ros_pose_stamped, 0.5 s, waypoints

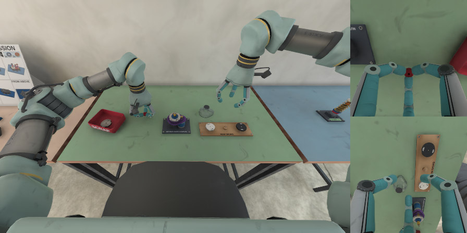R 493 -230 130, 0 0 -100, -87 49 0, 58, tips 0 -37 146, 32 18 147, -32 19 147. L 491 150 31, 0 0 -100, -51 86 0, 13, tips 0 16 131, 13 -7 131, -12 -7 132. Base. Head 0 48. Camera 105 1 454, 66 1 -75, 1 -100 0
right_pose: {position: {x: 0.4932, y: -0.2297, z: 0.1299}, orientation: {x: 0.503, y: -0.864, z: -0.001, w: 0.001}}
right_gripper: {position: 0.0580}
right_thumb: {thumb_x: 0.0000, thumb_y: -0.0368, thumb_z: 0.1463}
right_index: {index_x: 0.0323, index_y: 0.0184, index_z: 0.1469}
right_middle: {middle_x: -0.0320, middle_y: 0.0186, middle_z: 0.1468}
left_pose: {position: {x: 0.4905, y: 0.1496, z: 0.0315}, orientation: {x: -0.262, y: 0.965, z: -0.002, w: 0.001}}
left_gripper: {position: 0.0133}
left_thumb: {thumb_x: 0.0000, thumb_y: 0.0157, thumb_z: 0.1313}
left_index: {index_x: 0.0128, index_y: -0.0074, index_z: 0.1315}
left_middle: {middle_x: -0.0117, middle_y: -0.0068, middle_z: 0.1317}
base: {forward: 0.0000, left: 0.0000, turn_left: 0.000}
head: {pan: 0.008, tilt: 0.840}

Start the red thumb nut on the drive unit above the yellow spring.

right_pose: {position: {x: 0.4932, y: -0.2303, z: 0.1298}, orientation: {x: 0.503, y: -0.864, z: -0.001, w: 0.001}}
right_gripper: {position: 0.0578}
right_thumb: {thumb_x: 0.0000, thumb_y: -0.0360, thumb_z: 0.1463}
right_index: {index_x: 0.0324, index_y: 0.0184, index_z: 0.1469}
right_middle: {middle_x: -0.0314, middle_y: 0.0184, middle_z: 0.1467}
left_pose: {position: {x: 0.4639, y: 0.0595, z: 0.1045}, orientation: {x: -0.379, y: 0.925, z: -0.001, w: 0.002}}
left_gripper: {position: 0.0000}
left_thumb: {thumb_x: 0.0000, thumb_y: 0.0110, thumb_z: 0.1285}
left_index: {index_x: 0.0051, index_y: -0.0036, index_z: 0.1269}
left_middle: {middle_x: -0.0040, middle_y: -0.0026, middle_z: 0.1269}
base: {forward: 0.0001, left: 0.0000, turn_left: 0.000}
